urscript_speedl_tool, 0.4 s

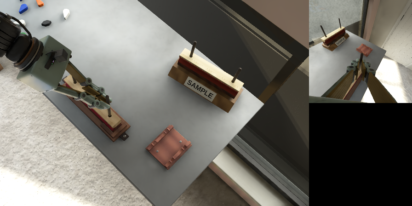R -97 907 417, 69 71 -17, -24 0 -97, 8. Camera 1077, 6 91 42, 100 -6 0

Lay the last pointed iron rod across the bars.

speedl(in_tool([-0.018, 0.000, 0.018, 0.00, 0.00, 0.00]), a=5)
rq_move(255)
